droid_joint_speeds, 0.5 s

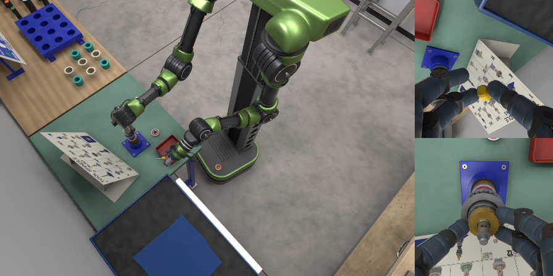R joints -21 28 71 -41 -99 -93, 619 -87 1052, 0 0 -100, -31 95 0, 26, tips 0 -24 146, 12 20 147, -12 18 147. L joints -4 -14 126 -18 -52 -126, 525 183 1131, 51 -27 -82, 75 61 26, 12, tips 0 12 146, 12 -24 147, -12 -11 147. Torso joints 832. Base. Camera 592 595 2257, -23 -33 -92, -86 51 3

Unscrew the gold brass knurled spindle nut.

[0.00, 0.00, 0.00, 0.00, 0.00, -0.01, 0.95, 0.000, 0.054, -0.024, 0.000, -0.044, -0.015, 0.000, -0.032, -0.017, 0.00, 0.00, 0.00, 0.00, 0.00, 0.00, 1.00, 0.000, 0.000, 0.000, 0.000, 0.000, 0.000, 0.000, 0.000, 0.000, 0.000, 0.000, 0.000, 0.000]
